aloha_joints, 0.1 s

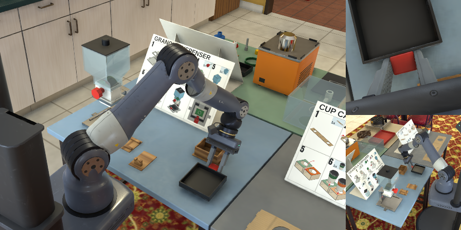R joints 29 58 69 -11 79 161, 432 -250 37, -47 5 -88, 9 100 1, 35. Torso joints 429. Base. Camera -583 -626 991, 72 39 -57, 50 -86 4
[0.501, 1.011, 1.209, -0.185, 1.378, 2.807, 0.32, 0.429, 0.000, 0.000, 0.000]

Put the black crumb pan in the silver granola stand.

[0.476, 0.897, 1.316, -0.205, 1.299, 2.707, 0.24, 0.429, 0.000, 0.000, 0.000]
